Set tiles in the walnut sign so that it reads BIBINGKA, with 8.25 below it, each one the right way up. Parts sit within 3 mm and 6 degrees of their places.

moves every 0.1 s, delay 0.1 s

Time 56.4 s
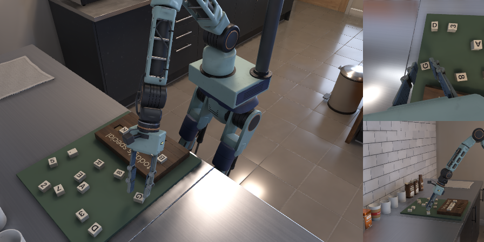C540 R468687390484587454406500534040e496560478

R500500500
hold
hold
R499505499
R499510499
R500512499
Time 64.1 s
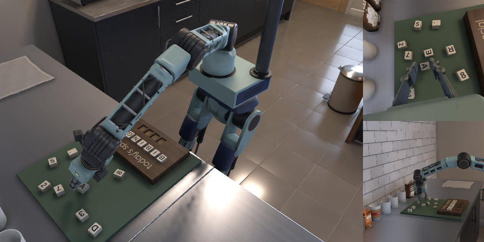C540 R423690398458586530558500581040e504602443

R500510500
R500508500
R500505500500500500481
hold
hold
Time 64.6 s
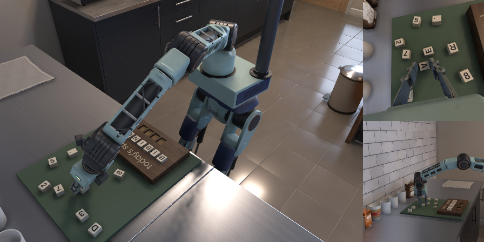C540 R423693399458586529558501581031e504603443

hold
hold
hold
R500498500
R500491501500499500500
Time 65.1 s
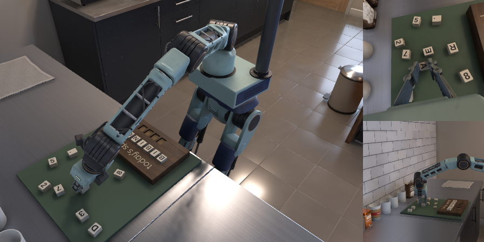C540 R423693399458586529558501581029e504603443

R501483503500497500500
R503479510500489500500
R504479517500480500500
R506482523500472500500
R507486527501467500500
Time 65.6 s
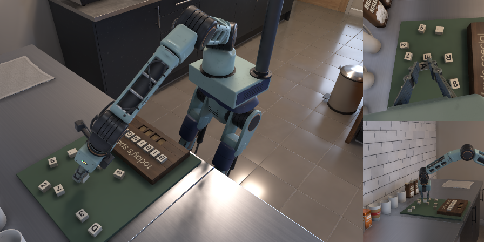C540 R424683405451586515532502595029e512580450

R508490531501464499500
R509493533501461499500
R510495534501461499500
R510496530500465499500
R508497526500469499500
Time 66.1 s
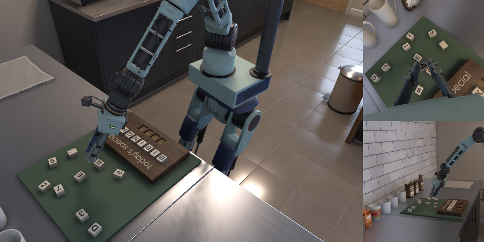C540 R429678422452585480463501593029e510556475

R506498522501474499500
R504499518501479499500
R504500515500482499500
R504500516500482499500e473498545
R504499516500482500500e473501546
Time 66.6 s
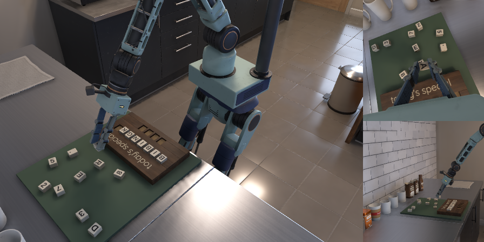C540 R431677433464586463429500570029e496550499

R504500515500481500500e472505550
R503500515500481499500e473510552
R503501516500481499500e474514553
R503500516499481500500e477516552
R505500520499475499500e475524560
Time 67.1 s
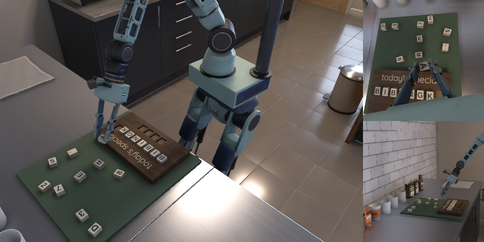C540 R433677441479586453409499541029e483555526

R507501526500468499500
R506501530499463500500
R506501532499460500500
R507503531499459500500
R507506529500458500500
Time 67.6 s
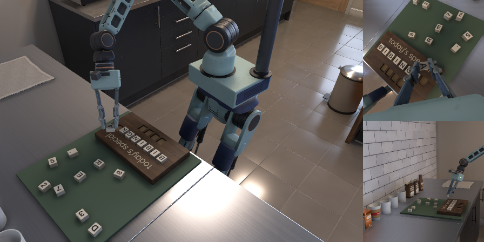C540 R437678457513586450404499473029e470579559

R506508524501462500500
R505509519501468500500
R504510513501476500500
R503511508501486500500
R502509503501494500500
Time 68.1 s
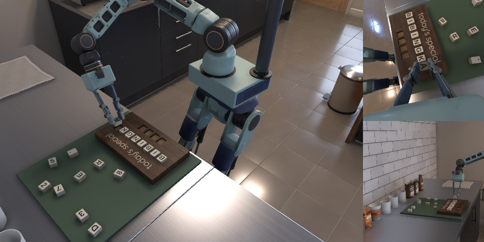C540 R439682467536586463430499429029e462593559

R501505501
hold
hold
hold
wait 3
R500504500
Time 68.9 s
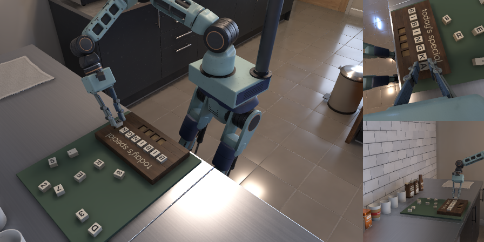C540 R440683467537586464431499427029e462593559

R500508500500500499500
R500508500
R500506500
R500505500
R500505499
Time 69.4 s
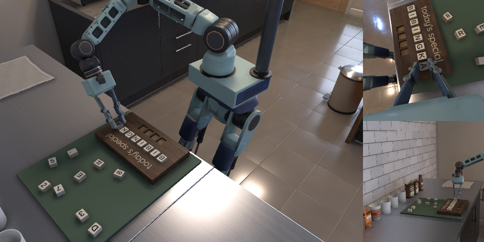C540 R440687467538586464431500427029e461596559

R500505500
R500504500
hold
hold
R500501500500500500510
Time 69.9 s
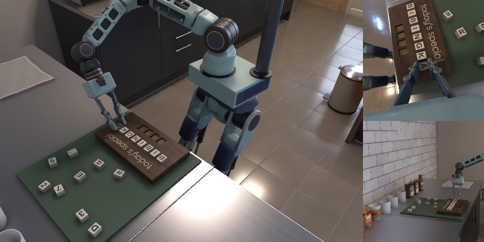C540 R440688467537586464431500427029e460596558

R500501500500500500508
hold
hold
R501496499500501500500
R501487497
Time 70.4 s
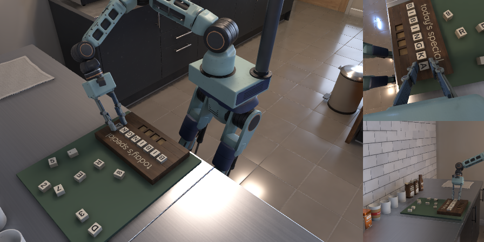C540 R440688467537586464431500428037e461596558

R502480487500508500500
R505479472501519501500
R507483458501528501503e510468487
R509488449501533501500e510464475
R509493443501535500500e512457458
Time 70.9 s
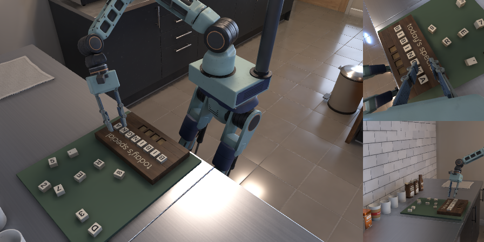C540 R443679450520587455409500459040e465581552

R510498442501536500500
R509503447501534501500
R507505455501530501500e525464431
R505506460501528500500e527473432
R505509467501525500500e528481436
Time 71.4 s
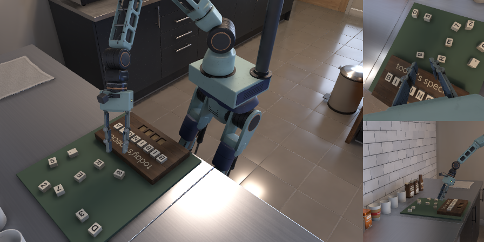C540 R447680423492588453402501518040e477560517

R504512473501522501500e529487439
R502514481500517501500
R500514489500510500500
R500512496500504500500
hold
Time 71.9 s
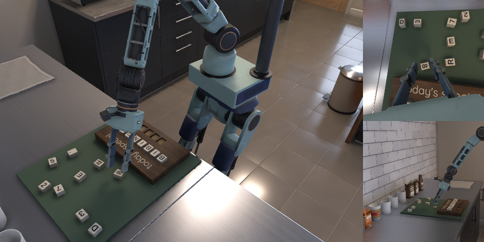C540 R449687413480588457410500543040e487558494

hold
hold
hold
hold
R500505500
R500510500
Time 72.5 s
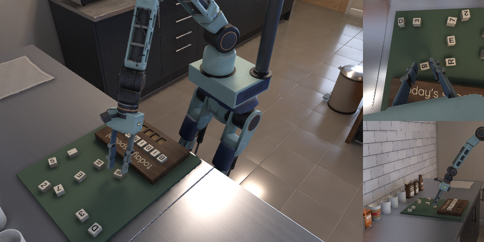C540 R449688414480588457410500543040e487558493

R500511500
R500509500
R501507500
R500505500501500500481
hold
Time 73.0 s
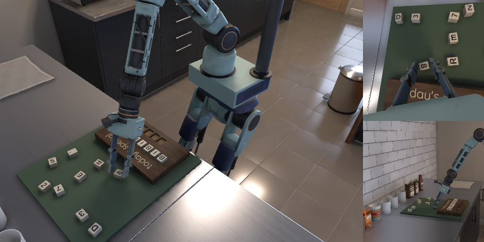C540 R449693413480588457409500542039e487560490

hold
hold
R500500500
hold
R500499500
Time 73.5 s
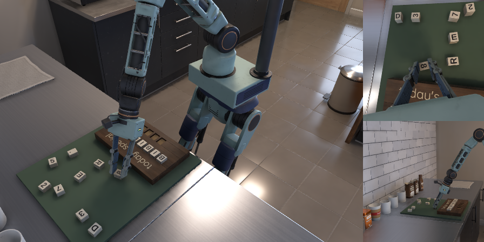C540 R449693413480588458409500542029e487560489

R500491501
R502482503500498500500
R510476510500490500500
R517474518500482500500e487492553
R523476525499475500500e484497562
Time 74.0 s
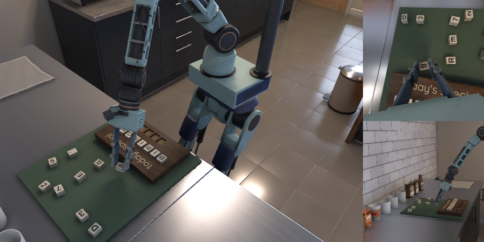C540 R453683418485589456405499530029e485556504

R528483529499470499500e481505563
R532489532500466499500
R535493535500464499500
R536496538499462499500
R534500537499462499500
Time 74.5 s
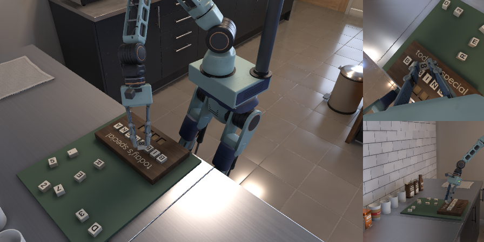C540 R470677436514589456405499468029e475563537

R530505532500465499500
R524509524500471499500
R517512516500478499500
R509513509501488500500
R504510504501495500500
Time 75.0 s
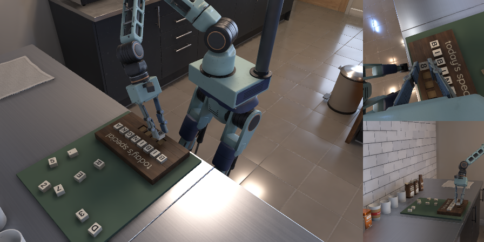C540 R481682448533588466430499429029e467576547

hold
R500501500
hold
hold
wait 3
R500504500
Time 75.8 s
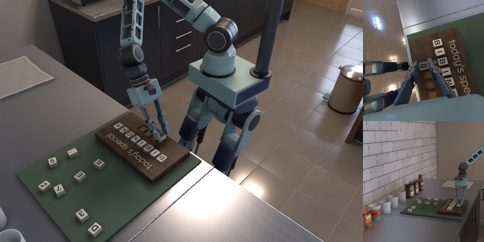C540 R481683449533588467431499428029e466576546

R500507500
R500508499
R500506500
R500505500
R500505500
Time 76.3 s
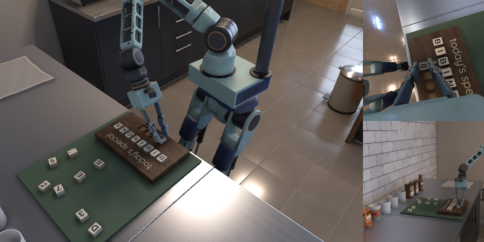C540 R481687448533588467431499428029e465578545

R500505500
R499504500
hold
hold
R500500500
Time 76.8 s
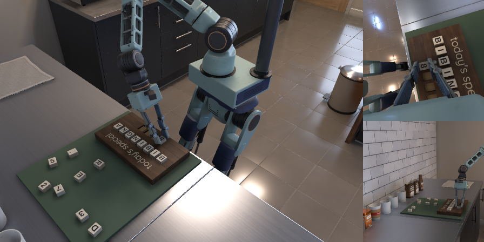C540 R481688448533588467431499428029e464579545

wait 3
R500500500500500500510
R500500500500500500508
hold
hold
R499497499
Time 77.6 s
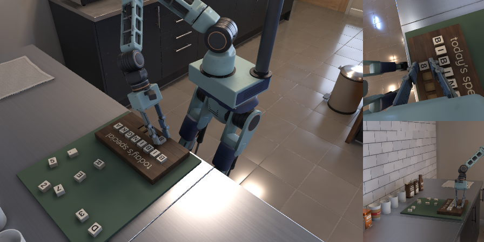C540 R481688449533588467431499428037e465578545

R497491498
R489485495500503500494
R475483488499511500500
R461484480499518499500
R451488474499522499500
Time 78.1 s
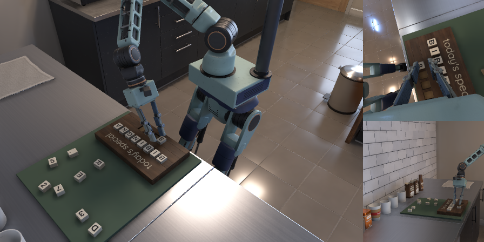C540 R474682445530588463423499436031e466576544

R446492471499524499500
R445495471499524500500
R443496471499524500500
R444498471499524500500
R443499470498524501500e494503472
